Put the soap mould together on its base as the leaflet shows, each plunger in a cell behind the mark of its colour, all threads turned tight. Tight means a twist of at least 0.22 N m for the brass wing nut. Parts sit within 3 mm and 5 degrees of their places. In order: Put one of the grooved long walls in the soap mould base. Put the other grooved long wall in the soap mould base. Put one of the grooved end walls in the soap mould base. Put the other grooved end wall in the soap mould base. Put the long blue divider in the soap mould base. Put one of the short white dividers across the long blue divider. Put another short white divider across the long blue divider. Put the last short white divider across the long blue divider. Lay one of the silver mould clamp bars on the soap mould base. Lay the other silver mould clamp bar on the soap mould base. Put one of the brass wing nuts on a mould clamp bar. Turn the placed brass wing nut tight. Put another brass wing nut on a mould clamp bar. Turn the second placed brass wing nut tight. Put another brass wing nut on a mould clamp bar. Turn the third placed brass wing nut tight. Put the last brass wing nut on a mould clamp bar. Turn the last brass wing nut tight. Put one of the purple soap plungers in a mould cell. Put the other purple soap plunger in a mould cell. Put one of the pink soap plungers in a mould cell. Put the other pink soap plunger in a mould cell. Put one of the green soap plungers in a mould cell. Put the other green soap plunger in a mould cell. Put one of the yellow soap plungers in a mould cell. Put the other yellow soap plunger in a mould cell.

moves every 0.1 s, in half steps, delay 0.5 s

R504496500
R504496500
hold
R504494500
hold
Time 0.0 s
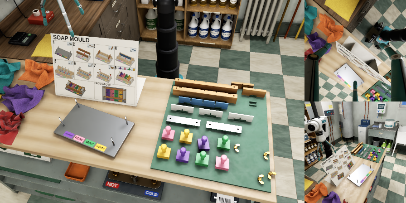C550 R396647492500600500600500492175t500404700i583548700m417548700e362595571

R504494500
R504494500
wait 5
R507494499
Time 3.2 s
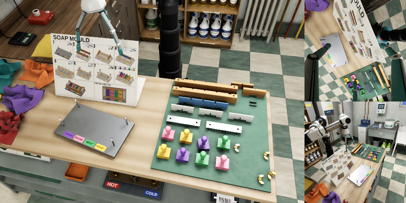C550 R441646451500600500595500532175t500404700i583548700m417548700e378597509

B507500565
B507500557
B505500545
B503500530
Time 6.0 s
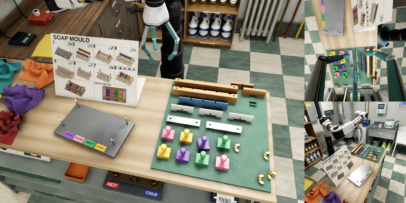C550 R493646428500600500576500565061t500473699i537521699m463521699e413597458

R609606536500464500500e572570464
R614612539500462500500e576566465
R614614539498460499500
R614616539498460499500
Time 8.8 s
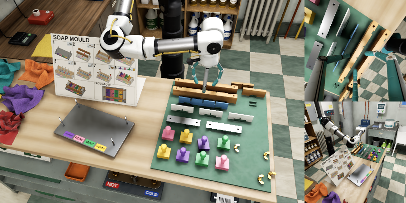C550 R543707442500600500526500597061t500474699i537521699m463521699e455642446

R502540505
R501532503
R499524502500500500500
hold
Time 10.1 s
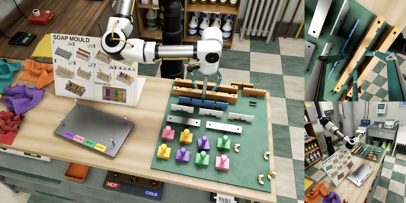C550 R544717443500600500526500597060t500474699i536521699m464521699e455645448

Rt500509499
Rt500510498
Rt500510498m500497501
Rt500512497i501496500m499494501
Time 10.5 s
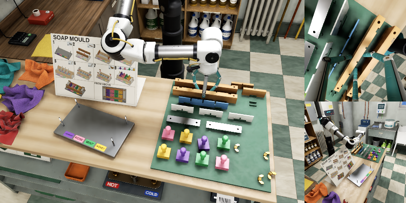C550 R544717443500600500526500597043t500483701i529517699m471517699e455645448

Rt500513496i501493500m500492501
Rt500514495i500491500m500489500
Rt500514495i500489499m501488498
hold
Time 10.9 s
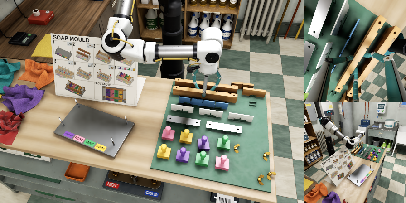C550 R544717442500600500526500597041t500488701i529519700m471519699e455645447

hold
R499492502
R499482502
R501466503
R501448503
R501432503
R499418502
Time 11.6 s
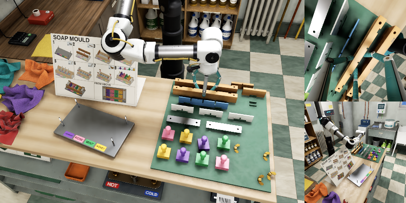C550 R544717443500600500526500597041t500489701i529518700m471518700e455645448

R493412501
R482414496
R459428489
R433442478500502500500
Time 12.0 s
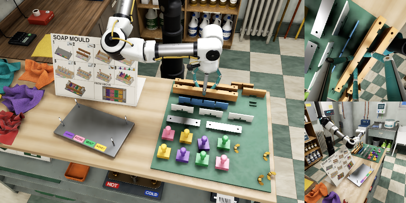C550 R544713443500600500526500597041t500488701i529518700m471518700e455644447

R401462466500504500500
R374476458500506500500
R355488452500506500500
R347492446499506502500
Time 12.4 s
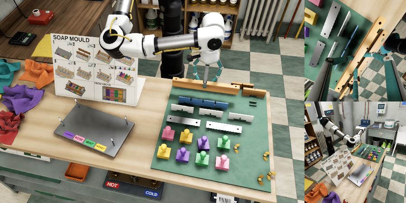C550 R543701442500600500526500597041t500488701i529518700m471518700e455640445

R345494446499508502500
R343494445
R343494445499508502500
R343494445
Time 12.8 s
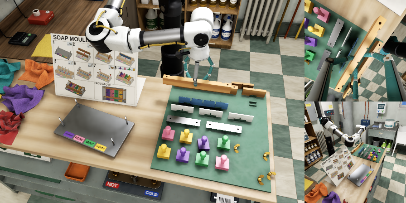C550 R529694437500600500528500596041t500488701i529518700m471518700e441631446

R343494445500508500500
R344492443498508499500
R342494442498508499500e471382553
R342494442497506501500
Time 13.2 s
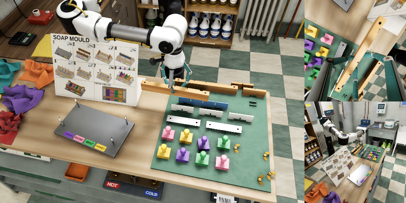C550 R505694428500600500531500595041t500488701i529518700m471518700e420613453

R339494443497506501500
R339494443497508501500
R339494443497508501500
R341496444497508501500
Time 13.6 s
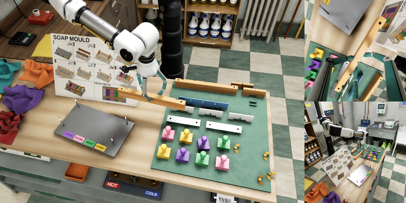C550 R480694419500600500535500594041t500488701i529518700m471518700e409588462

R345496446497506501500
R352496449497506501500
R369498456
R393500464499504502500
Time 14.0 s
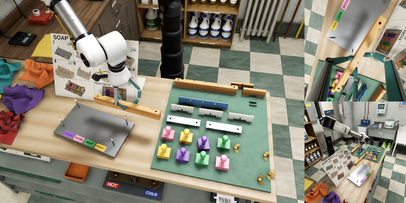C550 R455693410500600499538501592041t500488701i529518700m471518700e406574470

R425504476499504502500
R454506486
R478508495
R491506500
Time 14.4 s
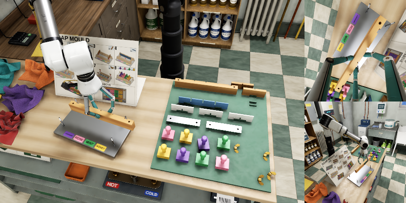C550 R430694401500600499542501591041t500488701i529518700m471518700e404571473

R499504502
hold
hold
hold
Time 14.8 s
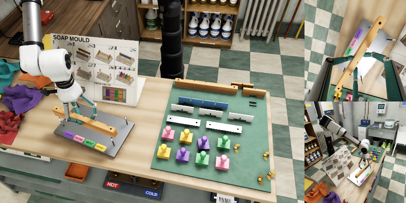C550 R415695395499600499544501590041t500488701i529518700m471518700e404574473

hold
hold
hold
hold
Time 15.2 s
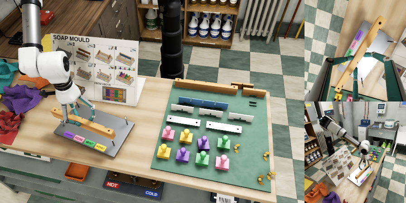C550 R414696395499600499544502590041t500488701i529518700m471518700e404574473

hold
R501498503
R501500503500498500500
R500504504
R500508504
R500510504
R500510504
R501512503
R501512503
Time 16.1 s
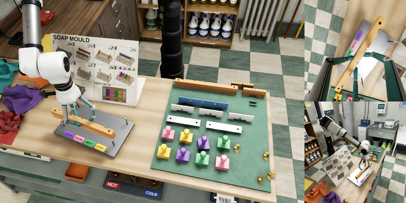C550 R414696395499600499544502590041t500488701i529518700m471518700e404575472

R501512503
R501510503
R503510503
R503510503
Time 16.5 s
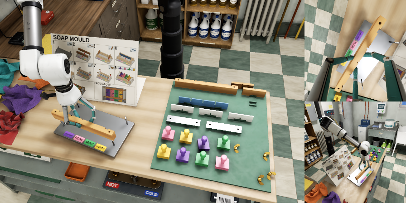C550 R414698395499600499543502590041t500488701i529518700m471518700e404576472

R502512505
R500512504
R501510503
R501510503
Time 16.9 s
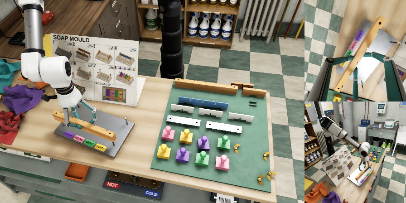C550 R414701395499600499543502590041t500488701i529518700m471518700e404577471

R501510503
R501510503
R501510503
R501510503
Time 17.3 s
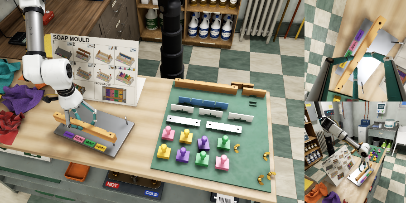C550 R414703395499600499543502590041t500488701i529518700m471518700e404578470

R503512503
R502512505
R502512505
R501512503
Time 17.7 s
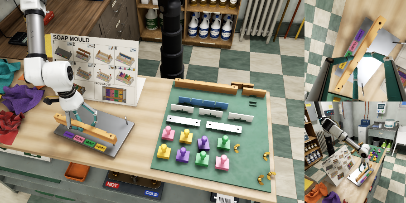C550 R414706395499600499543502590041t500488701i529518700m471518700e405580470

R501510503
R501510503
R501510503
R501510503
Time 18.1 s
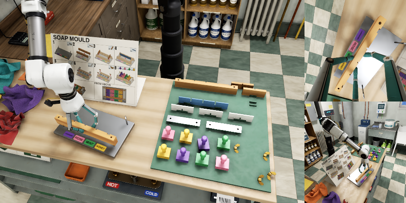C550 R414708395499600499543502590041t500488701i529518700m471518700e405581469

R501510503
R501512503
R502512505
R502512505
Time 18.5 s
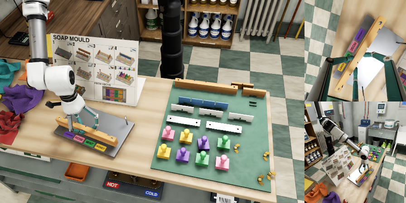C550 R414711395499600499543502590041t500488701i529518700m471518700e405582468

R502510505
R501508503
R501506503
R501496503t500507498i500498500m500498500
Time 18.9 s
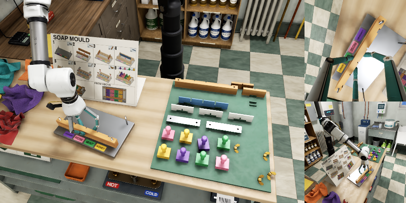C550 R414713395499600499543502590041t500488701i529518700m471518700e405584468

Rt500512496i499497499m500497499
Rt500514495i499495499m500496499
Rt500514495i499492499m501493499
Rt500514495i499489499m501490499
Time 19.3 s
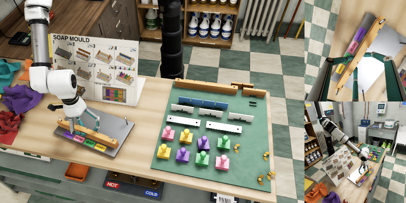C550 R414715395499600499543502590041t500488701i529518700m471518700e406585467

Ri499488499m502488499
Rt500496498i506495500m494495500
Rt500496498i511499500m489499500
Rt500496498i512502500m488502500
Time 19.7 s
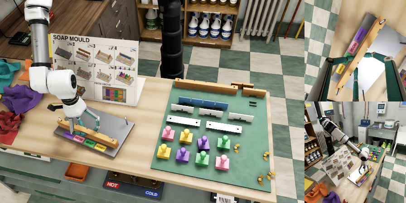C550 R414715395499600499543502590041t500489701i529519699m471519699e406585467

Rt500494499i509507500m491507500
Rt500491500i503510499m496510499
Rt500489501i497504500m503504500
Rt500494501i495498500m505498500
Rt500498501i496495501m505495501
Rt500501500
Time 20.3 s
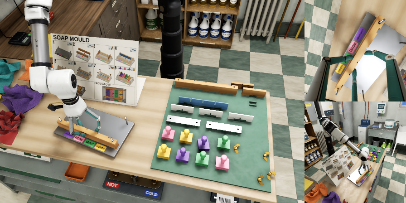C550 R414715395499600499543502590055t500484699i539518699m461518699e406585467

hold
hold
R501490503
R501482503
